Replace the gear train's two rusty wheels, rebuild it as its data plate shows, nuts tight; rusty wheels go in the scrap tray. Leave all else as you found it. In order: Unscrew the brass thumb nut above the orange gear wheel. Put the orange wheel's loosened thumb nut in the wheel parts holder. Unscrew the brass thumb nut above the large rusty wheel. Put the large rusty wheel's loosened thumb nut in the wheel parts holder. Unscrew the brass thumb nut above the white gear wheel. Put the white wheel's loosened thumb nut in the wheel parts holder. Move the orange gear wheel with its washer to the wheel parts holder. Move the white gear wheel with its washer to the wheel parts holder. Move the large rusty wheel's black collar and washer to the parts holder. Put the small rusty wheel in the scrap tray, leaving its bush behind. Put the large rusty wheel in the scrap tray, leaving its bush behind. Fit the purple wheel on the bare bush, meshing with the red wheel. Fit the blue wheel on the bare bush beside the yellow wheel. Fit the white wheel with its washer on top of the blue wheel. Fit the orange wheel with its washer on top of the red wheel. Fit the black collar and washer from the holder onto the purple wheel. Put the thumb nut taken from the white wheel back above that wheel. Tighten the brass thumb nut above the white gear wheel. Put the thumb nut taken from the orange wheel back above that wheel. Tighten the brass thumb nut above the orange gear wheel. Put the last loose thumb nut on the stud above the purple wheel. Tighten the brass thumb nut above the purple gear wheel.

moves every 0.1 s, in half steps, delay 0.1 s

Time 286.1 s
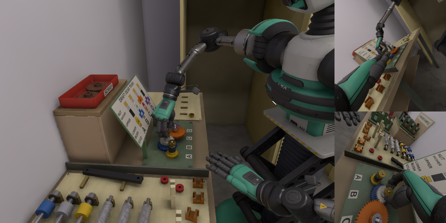C529 R493624427500600500442501418020t515529624i524563625m506565625r490543556l478542551e548547514 L542628362476588540546547425030t555396574i527356597m504347602r483355598l460378585e613552274

R500502502500584502500t502519494i498489497m499489496l500500501
R498500502500590502500t503522493i498488496m499487495
R498500502500602502500m500488495
R498500502500616500500t502520493m500489496e439520443
R498500502498626500500t501518494i498489497m500491497l501500499
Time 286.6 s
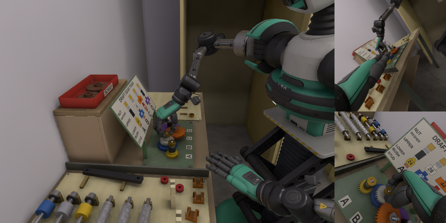C529 R494624427500600500402500481018t517530624i524563625m506564624r490543556l478542551e545551511 L542628362476588540546547425030t555396574i527356597m504347602r483355598l460378585e613552274

R498500502500630500500t500517495i498490497e425526407
R498500502500630500500t500516495i498491497m500493497
R498500502502628500500t500514496i498493498m501495498e444534401
R498500502502628500500t500512496i499494498e453516407
R500500502502624500500t500510498i499495499m500496499e457480413
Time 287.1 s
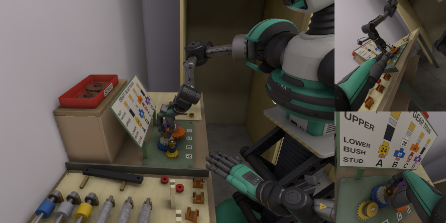C529 R493624427500600499439501579019t516529624i524562625m506564625r490543556l478542551e529558490 L542628362476588540546547425030t555396574i527356597m504347602r483355598l460378585e613552274

R500500502502588500500t500504499i500498499m500498499e471466440
R500498500500538500500t501500500i500501500m499500500e486468472
R500500502500474500500t501499500m500501500e498466506
R502500502500424500500t502499500i500502500m500501500
R502500504500396500500t501498500i500503500m500502500e521462558
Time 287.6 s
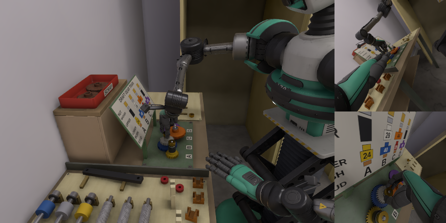C529 R493624427500600500471500596022t516527624i524564625m506565625r490543556l478542551e523552479 L542628362476588540546547425030t555396574i527356597m504347602r483355598l460378585e613552274

R502500502500388500500t500497500i500504500m500503500
R502498502500384500500t499497500
R502498500502384500500t498500500i499499500m501499500r500498507l500498506
R502498500500384500500i500496500m501496500r500497510l500497509
R500498500500388500500r500498509
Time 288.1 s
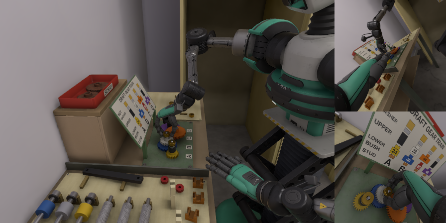C529 R493624427501600501405500531028t515524624i524566625m506567625r490541559l478540554e531545496 L542628362476588540546547425030t555396574i527356597m504347602r483355598l460378585e613552274

R500498502500420502500t500504499i500501500m500499500
R500498500498460502500t502519495i498493498m499494497r500501500l501501500
Rt504537485i497483494m499485493r500500497l501501498
R500498498t507548473i496474489m499477488
Rt507546472i497474488m499479489r500500497l501500497e498492498
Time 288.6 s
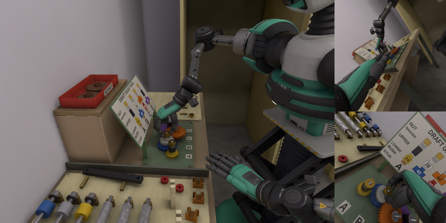C529 R494624428500600500401500485017t515531623i523565625m506562624r490540564l479539558e541545508 L542628362476588540546547425030t555396574i527356597m504347602r483355598l460378585e613552274

Rt508545473i498472488r500500497
Rt507542476i499473489m504485493l501500498
Rt506537481i496477492m504491496r500500497l500500498
Rt504530486i500480493m504494498l500500498
Rt502524491i503483495m503498499r500501497l500500498
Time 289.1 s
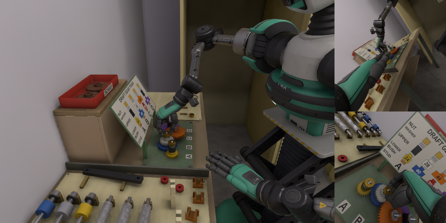C529 R494624428500600500401500485014t515533623i520566626m504557622r490540560l479540555e541544508 L542628362476588540546547424030t555396574i527356597m504347602r483355598l460378585e613552274

Rt500517494i500487496m501500500r500501497l500501498
R500498492500516500500t500510498i499491498m501503501l500501498
R500498494500556500500t501506499i499494499m501503502l500501498
R498498494500594500500t503506499i499494498m501502501r499501499
R498500496500612500500t505507498l500501499e433514411
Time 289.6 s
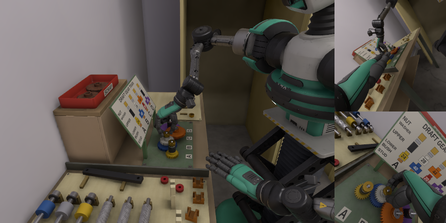C529 R494624428500600500400500508017t511531624i524565626m506562624r490541557l479541552e539545506 L542628362476588540546547425030t555396574i527356597m504347602r483355598l460378585e613552274

R498500496500616500500t506507498i498494498
R498498496500616502500t507511497i498493498m500498499r500502499e449522411
R498498496500616502500t509519494i498490497m500494497r500501500
R496498496500616500500t510526491i498487496m499490496e469526424
R496498496500600500500t512527490i498486495e477508438
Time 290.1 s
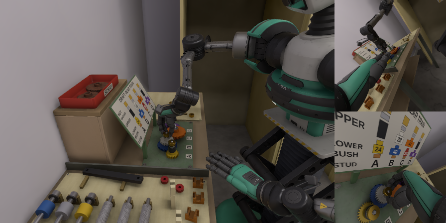C529 R494624427500600500451500587017t509530623i524564625m506562624r490543556l478542551e526550485 L542628362476588540546547425030t555396574i527356597m504347602r483355598l460378585e613552274

R496496498500560500500t514527490i497485495m500490496
R496496498500524500500t517524491m500491497
R494496500500506500500t518520493i497487496m500494498r500501499
Rt518517495i498489497m500496499
Rt515512497i498492498m500498499
Rt506505499i499497499m500499500r500499500
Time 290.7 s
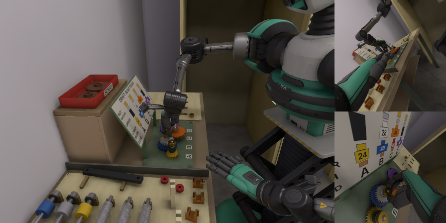C529 R494624427501600500485500599014t507533623i524563625m506560624r490543556l478542551e523551478 L542628362476588540546547425030t555396574i527356597m504347602r483355598l460378585e613552274

R492498498500500502500t499500500i500500499m499500500
Rt499500500i500501500m500501500
R494496498500498500500i501500500m500500499
R496482498t502500500i500501500m501501500e500480502
R498464502t503498500i500502500m500502500e500468504
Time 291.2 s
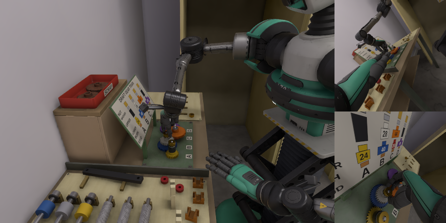C529 R493624427501600500483500599018t503531623i524565625m506562624r490542556l478542551e523551478 L542628362476588540546547425030t555396574i527356597m504347602r483355598l460378585e613552274

R500448522500492502500t506491500i500508500m500510500r500500503l500499501
R505446550500480500500t508489501i500509500m500511500r500499504l501498505
R505458582500468500500i500506500r500497505l500499504
R508480604500462500500t505496501r500499506l500499503
R508498614502456500500l500500502e576486615
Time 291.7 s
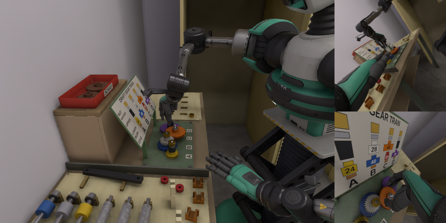C529 R494613438500600500468500595038t512520624i524573625m506573625r490540561l478540555e527543488 L542628362476588541546547425030t555396574i527356597m504347602r483355598l460378585e613552274

R508504614502452500500r500501503e594492615
R508506610500450500500t501500500r500500502l501500502
R510506610500448500500
R510508612502446500500r500500502l500500502
R510506614502444500500r500500501
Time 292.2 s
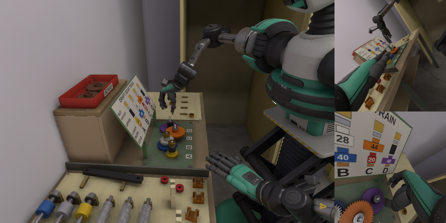C529 R496615469500600500428500570039t515520624i524574625m506574625r490541565l479540558e559545521 L542628362476588540546547425030t555396574i527356597m504347602r483355598l460378585e613552274

R508508614500442500500l500500502
R508508614500442500500e664536532
R508508614500444500500
R508508612500444500500
R508508614500446500500
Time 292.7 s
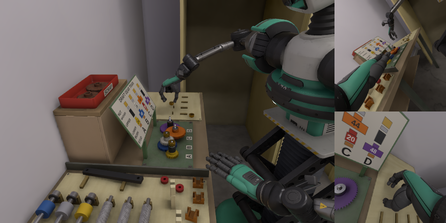C529 R498616494501600500405501532039t515520624i524574625m506574625r490541566l478540559e591551529 L542628362476588540546547425030t555396574i527356597m504347602r483355598l460378585e613552274

R508506614500448500500e564500493
R508510612500450502500e540500493
R506516608500452502500e518502498
R505534596500458502500
R501550574500464502500
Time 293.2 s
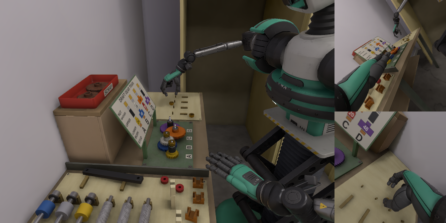C529 R500619522500600499400500491039t515520624i524574625m506574625r490541566l479540559e605552528 L542628362476588540546547425030t555396574i527356597m504347602r483355598l460378585e613552274

R503560544502476500500
R500550518502488500500
R502530502
hold
R500500498
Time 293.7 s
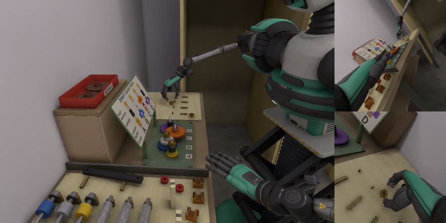C529 R500631530500600500403500477039t515520624i524574625m506574625r490541566l479540559e601553528 L542628362476588540546547425030t555396574i527356597m504347602r483355598l460378585e613552274

hold
hold
hold
R502516500
R502534500
R502542500
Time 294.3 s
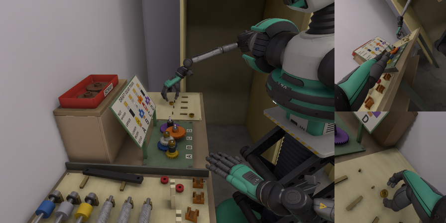C529 R500633530500600500403500477039t515520624i524574625m506574625r490541566l479540559e600553528 L542628362476588540546547425030t555396574i527356597m504347602r483355598l460378585e613552274

R498532500
R498518500
R500506500
hold
Rt500502500i500498500m500498500
